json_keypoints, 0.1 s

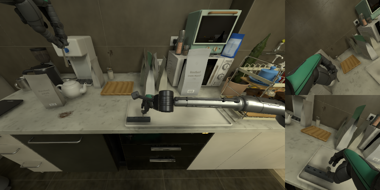R 513 -8 103, 14 31 -94, 99 -4 13, 21, tips 15 29 124, 24 64 126, 6 65 126, -10 40 66, -22 39 60. L 441 233 438, 37 1 -93, -93 0 -37, 0, tips 15 -39 124, 24 -51 126, 6 -52 125, -10 -42 56, -22 -42 51. Base. Head 0 30. Camera 137 0 472, 81 0 -58, 0 -100 0
{"right": {"points": [496.7, -44.9, 216.5, 492.8, -7.2, 100.8, 533.0, -8.8, 106.0], "thumb": [15.1, 29.0, 124.5], "index": [24.1, 64.5, 125.8], "middle": [6.0, 64.6, 125.5], "ring": [-10.0, 40.0, 65.7], "little": [-21.5, 39.1, 59.6]}, "left": {"points": [396.7, 232.1, 549.1, 431.8, 232.7, 433.9, 450.4, 232.7, 441.3], "thumb": [14.9, -39.2, 123.6], "index": [24.2, -50.9, 125.5], "middle": [6.5, -51.6, 124.8], "ring": [-10.4, -42.2, 56.3], "little": [-21.8, -41.5, 51.1]}, "base": [0.0, 0.0, 0.000], "head": [0.001, 0.519]}

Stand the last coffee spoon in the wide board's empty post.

{"right": {"points": [498.1, -40.5, 202.7, 494.4, -2.9, 87.0, 534.6, -4.6, 92.3], "thumb": [15.3, 28.9, 124.5], "middle": [6.0, 64.7, 125.5], "ring": [-10.1, 40.0, 65.7], "little": [-21.3, 39.2, 59.6]}, "left": {"points": [396.3, 232.0, 549.3, 431.5, 232.4, 434.1, 450.1, 232.4, 441.6], "thumb": [16.9, -53.7, 117.9], "index": [21.6, -42.7, 122.3], "middle": [5.4, -45.5, 121.4], "ring": [-10.6, -42.4, 56.1], "little": [-21.4, -41.5, 51.0]}, "base": [0.0, -0.2, 0.000], "head": [0.002, 0.521]}
